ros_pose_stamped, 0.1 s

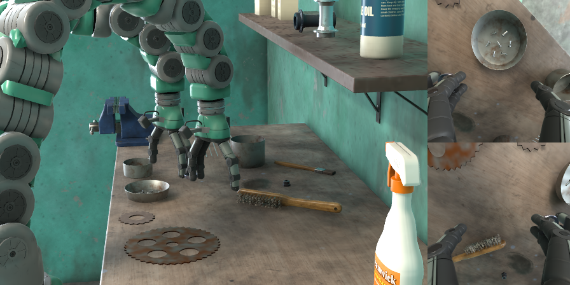R 555 -338 950, -1 -4 -100, 27 96 -4, 112, tips 0 -65 145, 12 64 147, -12 64 147. L 600 -175 948, 1 4 -100, 27 96 4, 112, tips 0 65 146, 12 -64 147, -12 -64 147. Camera -682 -1196 1423, 80 55 -25, 57 -82 -2
right_pose: {position: {x: 0.5552, y: -0.3382, z: 0.9500}, orientation: {x: -0.137, y: -0.990, z: 0.022, w: 0.003}}
right_gripper: {position: 0.1117}
right_thumb: {thumb_x: 0.0000, thumb_y: -0.0652, thumb_z: 0.1452}
right_index: {index_x: 0.0115, index_y: 0.0635, index_z: 0.1467}
right_middle: {middle_x: -0.0115, middle_y: 0.0638, middle_z: 0.1467}
left_pose: {position: {x: 0.5999, y: -0.1746, z: 0.9485}, orientation: {x: 0.134, y: 0.991, z: 0.019, w: 0.003}}
left_gripper: {position: 0.1121}
left_thumb: {thumb_x: 0.0000, thumb_y: 0.0652, thumb_z: 0.1456}
left_index: {index_x: 0.0115, index_y: -0.0641, index_z: 0.1467}
left_middle: {middle_x: -0.0115, middle_y: -0.0638, middle_z: 0.1467}

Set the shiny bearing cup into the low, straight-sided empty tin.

right_pose: {position: {x: 0.5749, y: -0.2934, z: 0.9510}, orientation: {x: -0.111, y: -0.994, z: 0.016, w: 0.003}}
right_gripper: {position: 0.1195}
right_index: {index_x: 0.0115, index_y: 0.0697, index_z: 0.1452}
right_middle: {middle_x: -0.0115, middle_y: 0.0733, middle_z: 0.1439}
left_pose: {position: {x: 0.6109, y: -0.1322, z: 0.9505}, orientation: {x: 0.112, y: 0.993, z: 0.019, w: 0.003}}
left_gripper: {position: 0.1197}
left_thumb: {thumb_x: 0.0000, thumb_y: 0.0653, thumb_z: 0.1456}
left_index: {index_x: 0.0115, index_y: -0.0733, index_z: 0.1439}
left_middle: {middle_x: -0.0115, middle_y: -0.0698, middle_z: 0.1450}
